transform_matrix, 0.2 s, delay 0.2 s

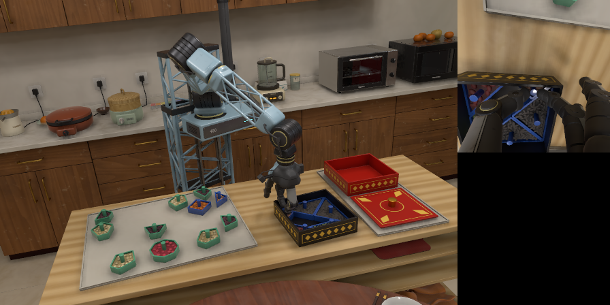R 764 -121 66, -8 2 -100, -96 25 8, 12, tips 0 -19 176, 30 96 176, 0 16 178, -30 95 176. Base. Camera 1674 -870 782, -79 47 -39, 54 84 -9
matrix: -0.253 -0.964 -0.079 0.764 -0.967 0.252 0.022 -0.121 -0.001 0.082 -0.997 0.066; gripper: 0.012; thumb: 0.000 -0.019 0.176; index: 0.030 0.096 0.176; middle: 0.000 0.016 0.178; ring: -0.030 0.095 0.176
base: 0.000 0.000 0.000

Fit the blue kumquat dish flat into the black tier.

matrix: -0.382 -0.918 -0.108 0.717 -0.922 0.386 -0.016 -0.157 0.057 0.093 -0.994 0.100; gripper: 0.020; thumb: 0.000 -0.022 0.176; index: 0.030 0.117 0.164; middle: 0.000 0.021 0.178; ring: -0.030 0.112 0.167
